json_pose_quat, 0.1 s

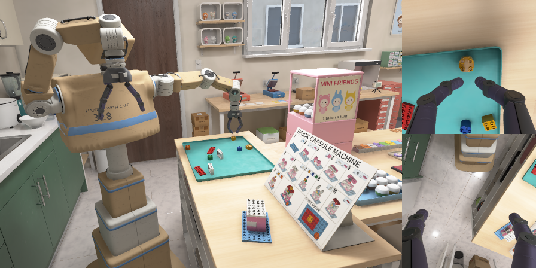R 340 -54 419, 0 0 -100, 0 100 0, 126, tips 0 -74 146, 0 74 147. L 12 783 69, 0 0 -100, 47 88 0, 18, tips 0 18 146, 0 -17 147. Base. Camera 1213 -353 629, -77 55 -33, 60 80 -4
{"right": {"position": [0.340, -0.054, 0.419], "rotation": [0.000, 0.000, 1.000, -0.002], "gripper": 0.126, "thumb": [0.000, -0.074, 0.146], "index": [0.000, 0.074, 0.147]}, "left": {"position": [0.012, 0.783, 0.069], "rotation": [0.001, -0.245, -0.970, -0.001], "gripper": 0.018, "thumb": [0.000, 0.018, 0.146], "index": [0.000, -0.017, 0.147]}, "base": [0.000, 0.000, 0.000]}

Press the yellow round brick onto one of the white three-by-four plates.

{"right": {"position": [0.339, -0.055, 0.419]}, "left": {"position": [0.012, 0.783, 0.070], "rotation": [0.001, -0.244, -0.970, -0.001]}, "base": [-0.018, 0.008, 0.000]}
